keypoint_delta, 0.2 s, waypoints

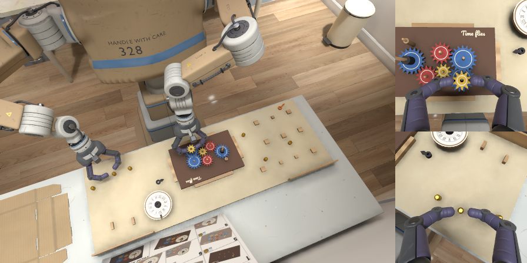R -323 786 227, 37 87 -34, -68 0 -73, 22, tips 0 -19 130, 0 19 130. L -35 779 308, 11 92 -37, -93 -4 -37, 27, tips 0 23 130, 0 -21 131. Base. Camera 1651, -2 90 44, 100 2 0

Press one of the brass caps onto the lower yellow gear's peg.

R500520499494500492509500508t500506500i500495500 L500511500510500505485499492t500491496i500513494 B501500500
